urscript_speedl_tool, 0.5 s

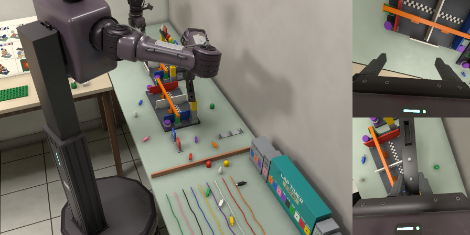R 30 973 1447, -2 92 40, 100 0 5, 31. L -233 990 1879, 0 100 0, 51 0 -86, 110. Base. Camera 1963, -2 64 77, 100 3 0

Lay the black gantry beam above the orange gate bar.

speedl(in_tool([0.097, -0.042, 0.071, 0.19, 0.00, -0.44]), a=5) # right
rq_move(211) # right
speedl(in_tool([0.000, -0.001, 0.000, 0.00, 0.00, 0.00]), a=5) # left
rq_move(0) # left
set_base([0.000, 0.000, 0.000])
